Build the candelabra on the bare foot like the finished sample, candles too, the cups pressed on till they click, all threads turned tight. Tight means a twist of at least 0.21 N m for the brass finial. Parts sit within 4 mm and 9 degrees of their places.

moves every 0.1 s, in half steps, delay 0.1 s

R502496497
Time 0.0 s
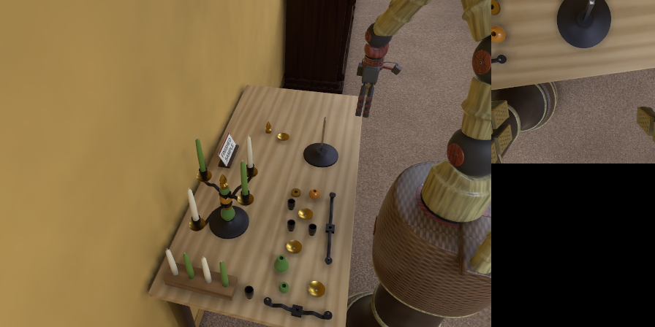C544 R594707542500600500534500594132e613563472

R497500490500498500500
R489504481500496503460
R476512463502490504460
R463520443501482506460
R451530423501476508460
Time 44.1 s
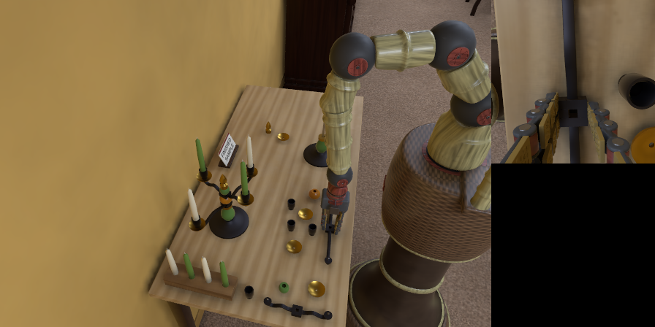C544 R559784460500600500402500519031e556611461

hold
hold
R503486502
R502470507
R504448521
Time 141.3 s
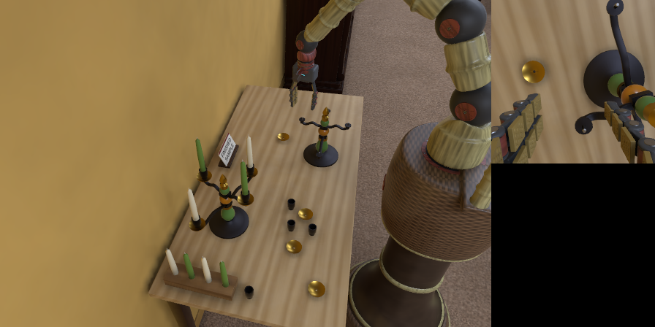C544 R541731580501600500592499460072e591586527

R482542514500454500500
R483542512500454500500
R482542514502454501500
R483542512502456501500
R483542512502456501500
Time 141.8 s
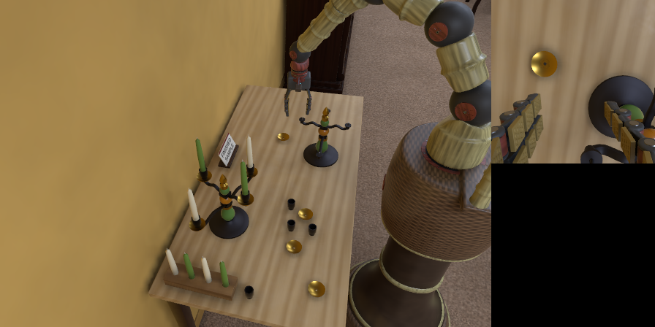C544 R536743584501600500600499500072e585597532

R480542512502454501500
R480542512502454501500
R483542512502454501500
R483542512499454502500
R483542512499456502500
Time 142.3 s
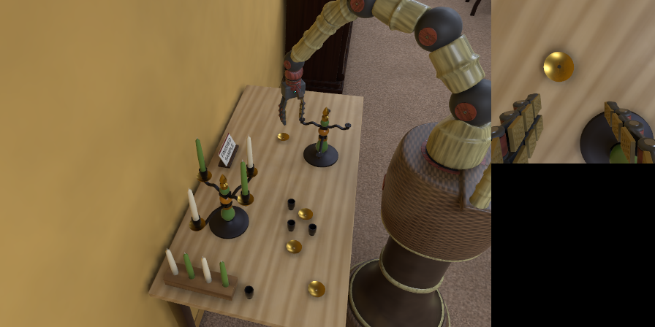C544 R530757588501600499589500545072e580609536

R482542514502456501500
R482542514502454501500
R480540512502454501500
R481540511502456501500
R484540510502458501500
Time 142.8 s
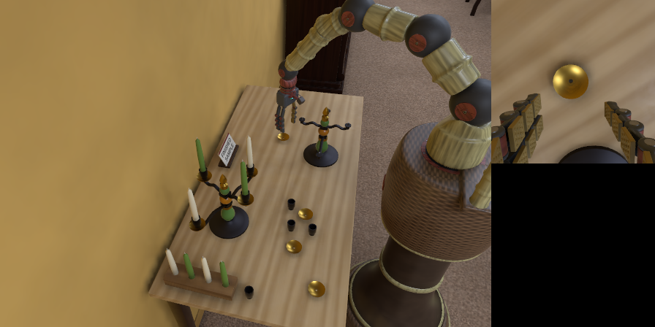C544 R525768592501600500565500576072e576621540

R487534510502462501500
R489522507502472501500
R495512503502484501500
R498504499500492500500
R501498498
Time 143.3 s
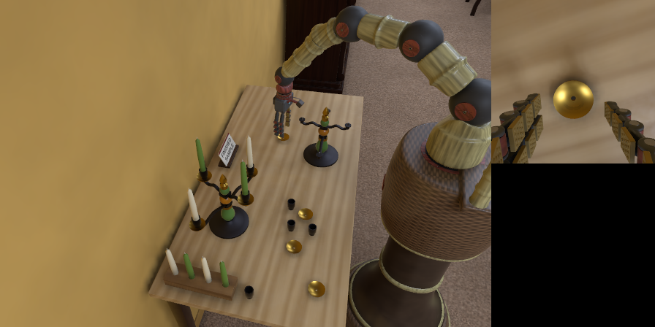C544 R522774593501600500549500587072e574629541

hold
hold
R502502497
R502512497
R502526497
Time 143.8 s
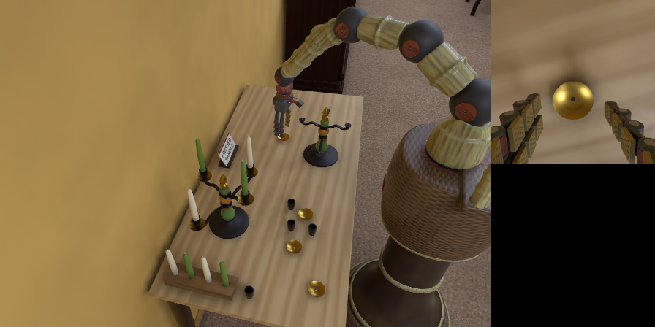C544 R522776593501600500550500587072e574630542

R502536497
R502538497
R501530498502500501476
R502518497
R502506497
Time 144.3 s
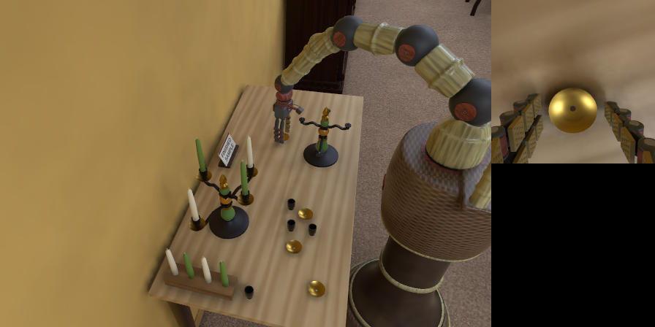C544 R523784593500600500550500587072e573637543

hold
hold
hold
R500498497
hold
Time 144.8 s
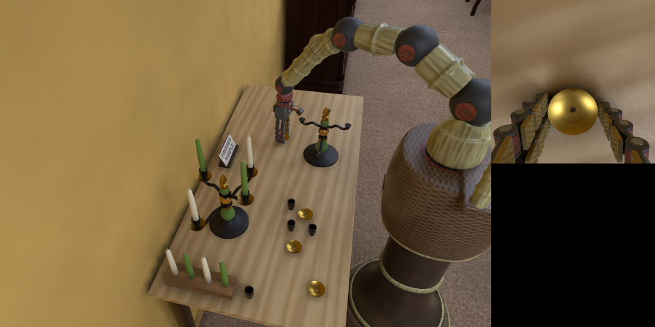C544 R523784594500600500550500587053e573637543

hold
hold
R502486497
R504472498500502500500
R512452501500508500500
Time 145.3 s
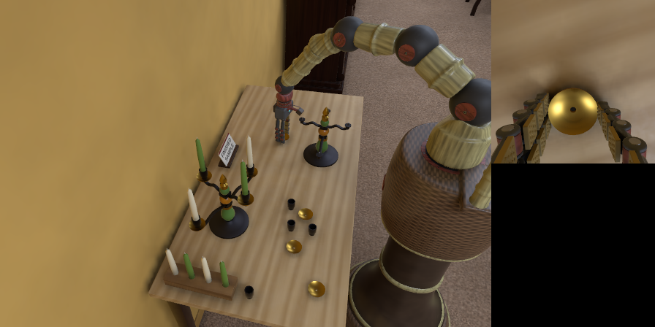C544 R523781594500600500550500586053e573635542

R523440503500516500500
R535438507500524500500
R547442509500532500500
R552448508498536499500
R553448511498536499500
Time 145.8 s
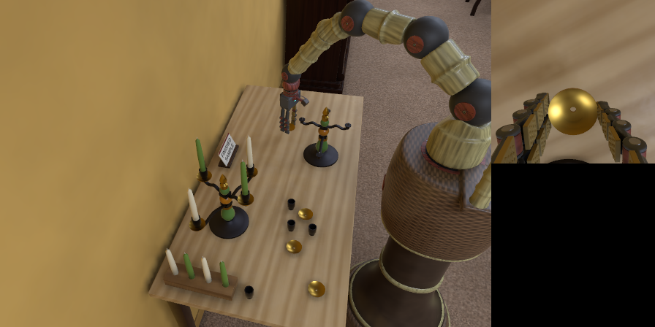C544 R532769596500600500568500573053e580621543

R553450511498536499500
R553448511500538500500
R552450508501538498500
R553448511501538498500
R554450509498536499500
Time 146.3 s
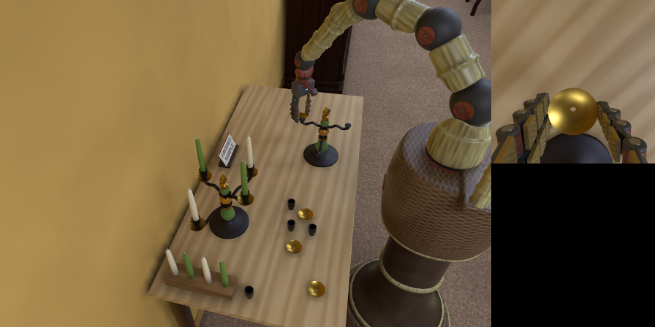C544 R545757599500600500589500546053e588609543

R553448511500536500500
R551452510500536500500
R550452511498536499500
R545458507498532499500
R539466508501528498500
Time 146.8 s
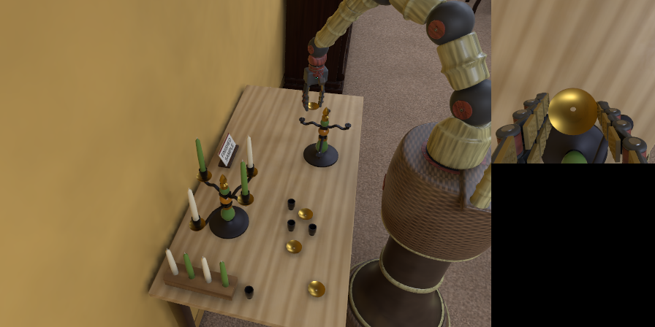C544 R558745603500600500599500516053e598599543

R528478504501520498500
R519484502500512500500
R510492497500506500500
hold
hold
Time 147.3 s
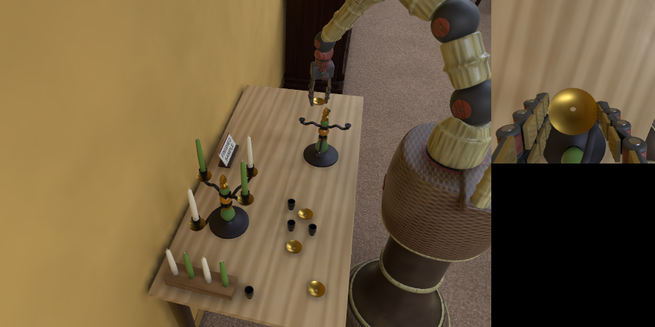C544 R562742604500600500600500505053e600596542

hold
R519496489
R536498480
R548500474
R547500473
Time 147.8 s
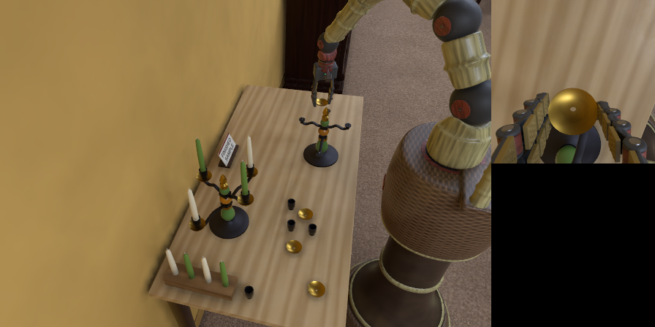C544 R568743601500600500600500506053e603594542

R533502480
R517506488498500499500
R507508495
R502508497
R502508497
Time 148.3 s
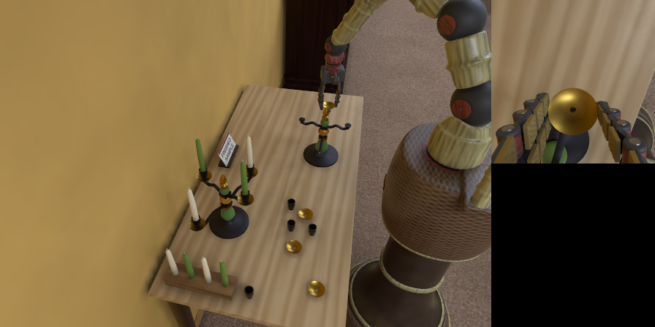C544 R572745599500600500600500505053e605594542

R502510497
hold
hold
Re490496510
R501496496
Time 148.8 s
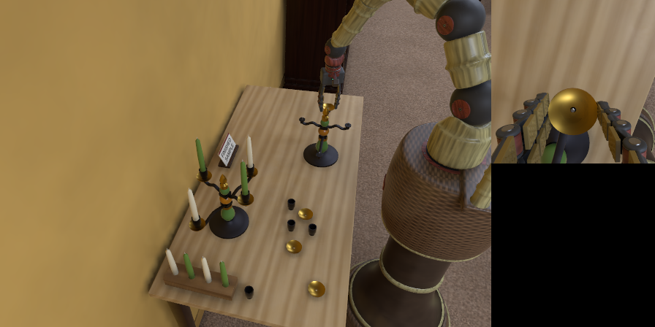C544 R573747599500600500600500505053e604595543

hold
hold
R501502498
R501510498
R502510497
R502504497502500501516
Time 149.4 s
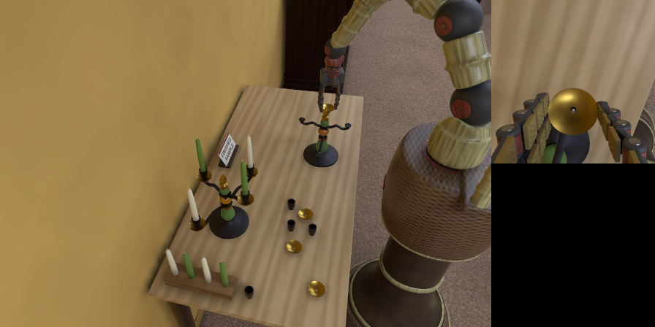C544 R573749599500600499600500505053e604596544

hold
R501498496500500500500
hold
hold
hold
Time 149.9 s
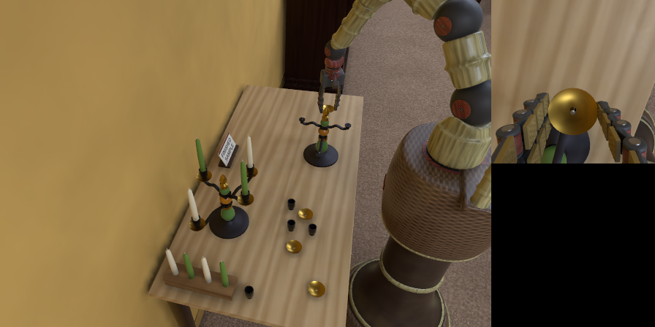C544 R573749599500600500600500505059e604596544

hold
hold
R501496498
hold
hold
hold
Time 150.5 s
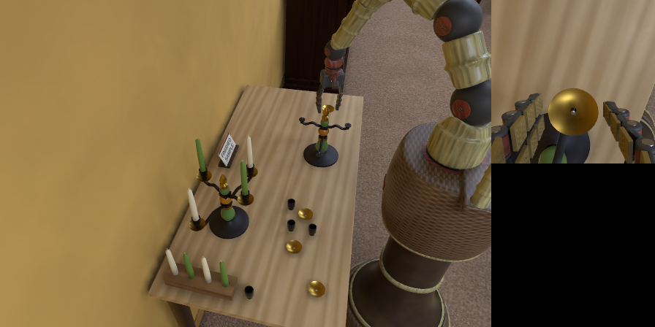C544 R573749599500600500600500505069e604596544

R501482496
R502466491500498500503
R498438480500496500500
R494420462500492500500
R490406444500488500500
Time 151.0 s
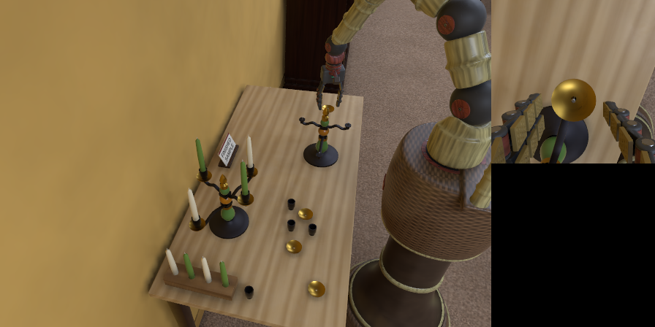C544 R572739595500600500600500508069e605587538

R490406429500484500500
R487406423500482500500
R485412422498482499500
R484428414498480499500
R483450405498478499500
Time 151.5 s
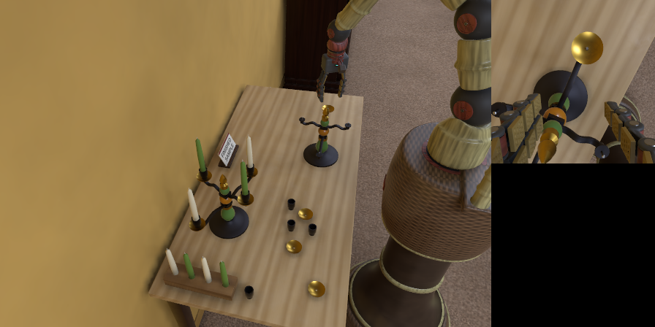C544 R568716573500600501597500526072e609569519

R482482394498476499500
R480506390497474500500
R481526386497472500500
R479534387499472502500
R479538387499474502500
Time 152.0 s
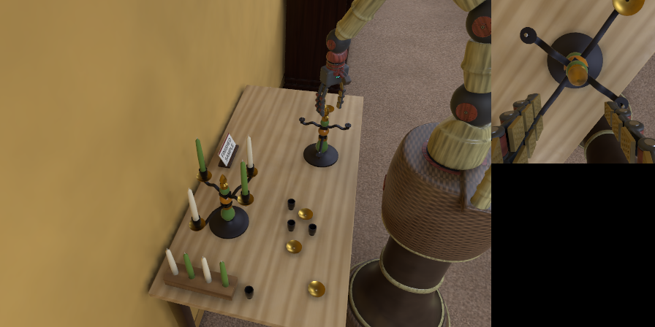C544 R564719548500600501589499546072e607565505

R481538388499474502500
R481538388497474500500
R481538388497474500500
R478538389499474502500
R481538388499474502500
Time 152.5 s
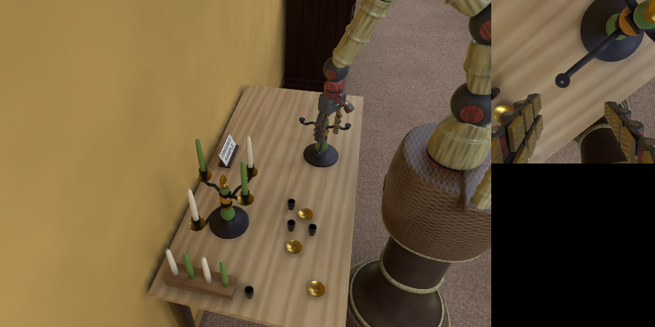C544 R558731517500600501574499567072e599567495

R481538388499474502500
R481538388499474502500
R481538388499474502500
R480538390497474500500
R480540390497474500500
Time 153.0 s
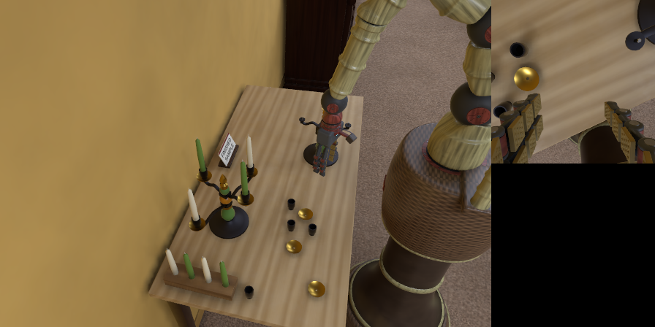C544 R554740491501600501559498581072e588572481

R480540390496474502500
R481538391498474503500
R481538391498472503500
R480538390497472500500
R480538390497474500500
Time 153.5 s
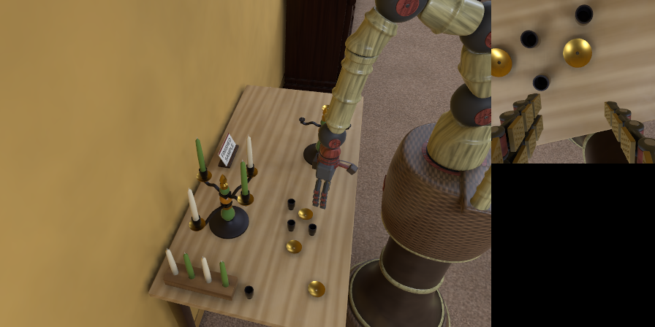C544 R550751462501600501538499593072e577581463

R478540391497474500500
R478540391496474502500
R480538390496474502500
R480538390499474502500
R481538391499474502500
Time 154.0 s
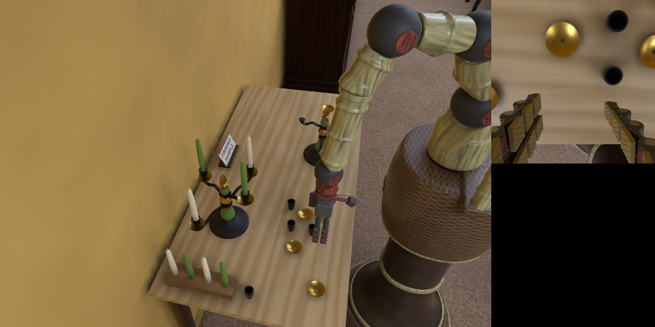C544 R544761434501600501515499599072e571591442

R480538390497474500500
R480536393497474500500
R481534398497476500500
R486530415496480502500
R486522433496484502500
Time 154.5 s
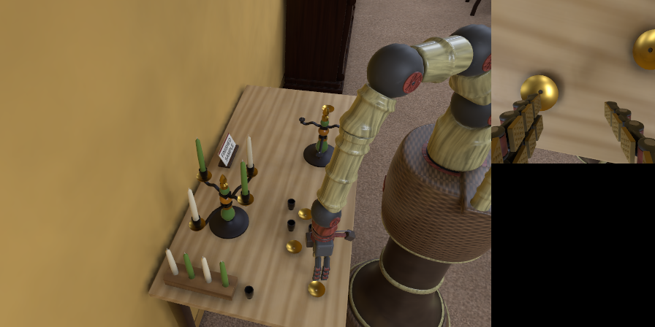C544 R540771408501600501494499600072e569603424

R491514457497490500500
R494506475499494502500
R500502490
hold
hold
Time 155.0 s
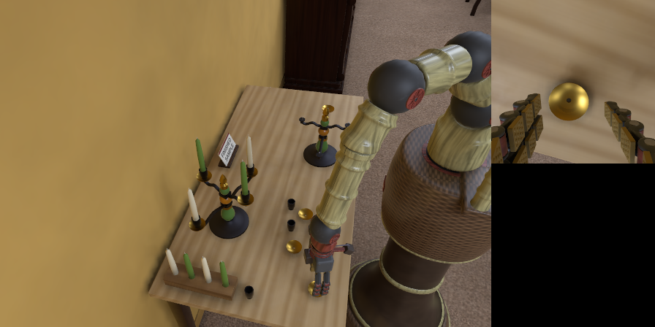C544 R539774401500600500488499599072e569606420

hold
hold
R502496501
R502496504
hold
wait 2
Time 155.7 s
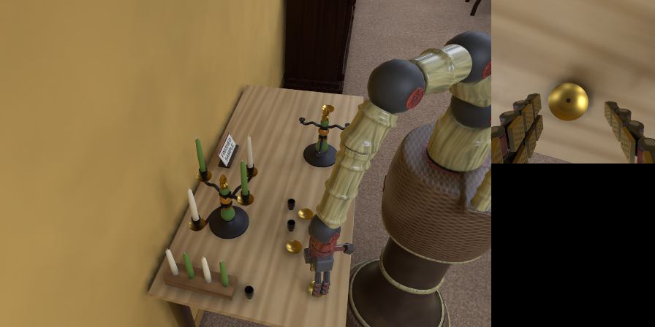C544 R539774402500600500488500599072e569606420

R504502498
R505510497
R508524493
R506534492
R507538495
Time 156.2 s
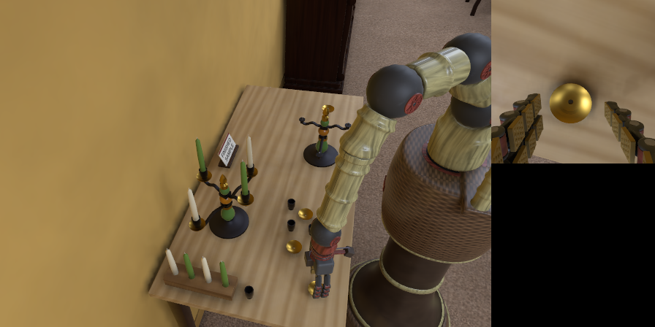C544 R540780400500600501488499599072e568610418

R503534500500500500476
R503522502
R502508501
hold
hold
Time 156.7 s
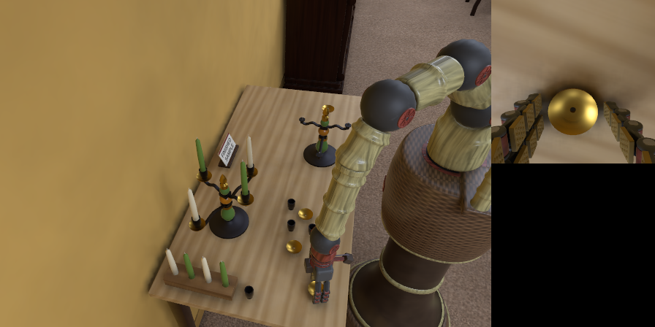C544 R540784400500600501488499599064e566615417

hold
R502498501
hold
hold
R502486501
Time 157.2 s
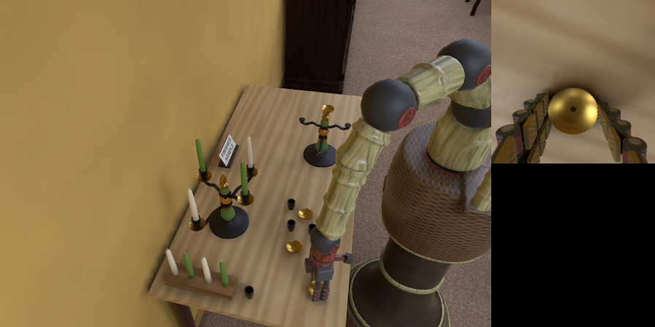C544 R540784400500600501488499599053e566615417

R504470508
R509452527499502502500
R516444551500506500500
R523446577500510500500
R527456598500512500500
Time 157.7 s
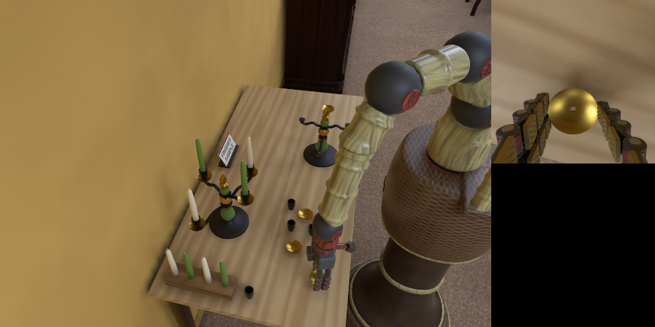C544 R543773412499600500493500600053e569604424

R530462608500512500500
R530462610501512498500
R532462609501514498500
R532464609501514498500
R533464610501514498500
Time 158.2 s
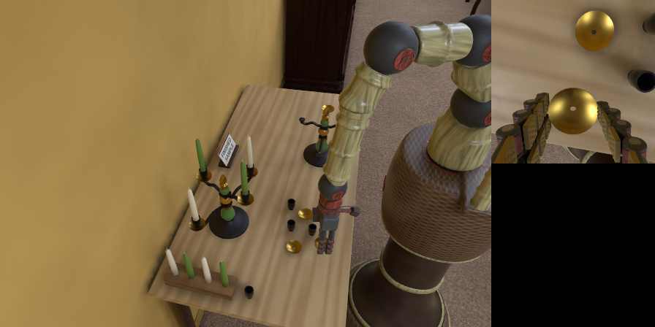C544 R549765437500600499504501600053e570593445

R533462610503514500500
R532462612503514500500
R530464610501512498500
R530464610501512498500
R530462610500514500500
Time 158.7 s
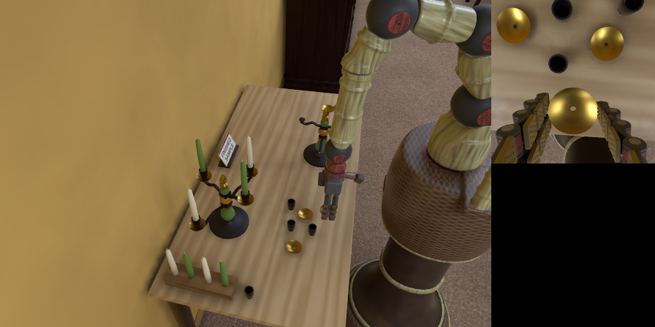C544 R556756466500600499515501599053e576584467

R532462612502514501500
R531462613501514498500
R532464612501512498500
R529464612501514498500
R529464612503514500500
